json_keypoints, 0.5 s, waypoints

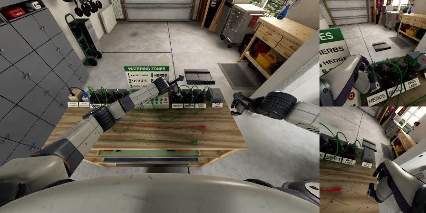R 444 -381 1053, 4 10 -99, 93 -38 0, 10, tips 17 30 106, 18 65 107, 7 43 74, -10 40 66, -21 39 60. L 646 -132 995, 2 -57 -82, -100 0 -3, 10, tips 20 -30 106, 17 -64 109, 6 -45 63, -10 -43 56, -23 -42 51. Base. Head 0 53. Camera 124 0 1518, 60 0 -80, 0 -100 0
{"right": {"points": [439.3, -392.8, 1171.8, 430.6, -375.4, 1052.5, 458.1, -386.5, 1052.5], "thumb": [17.5, 29.5, 106.4], "index": [17.6, 64.9, 107.4], "middle": [6.7, 43.4, 74.1], "ring": [-9.9, 39.9, 65.8], "little": [-21.1, 39.1, 59.7]}, "left": {"points": [642.8, -64.0, 1093.9, 631.0, -132.0, 994.7, 660.5, -132.0, 995.5], "thumb": [19.9, -30.3, 106.4], "index": [17.4, -64.3, 108.7], "middle": [6.3, -45.3, 63.1], "ring": [-10.2, -42.8, 56.1], "little": [-22.6, -41.7, 51.3]}, "base": [0.0, 0.0, 0.000], "head": [-0.001, 0.926]}

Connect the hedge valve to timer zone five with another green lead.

{"right": {"points": [439.3, -393.3, 1171.6, 430.5, -375.7, 1052.3, 458.3, -386.9, 1052.3], "thumb": [17.5, 29.4, 106.4], "middle": [6.6, 43.8, 73.6], "ring": [-9.9, 40.0, 65.6], "little": [-21.3, 39.4, 59.3]}, "left": {"points": [645.5, -116.1, 1135.7, 632.8, -130.4, 1016.5, 660.8, -130.2, 1016.7], "thumb": [18.4, -30.2, 106.4], "index": [17.4, -63.2, 107.7], "middle": [6.3, -43.5, 74.5], "ring": [-10.0, -40.3, 64.4], "little": [-21.7, -40.2, 57.5]}, "base": [0.0, 0.1, 0.000]}
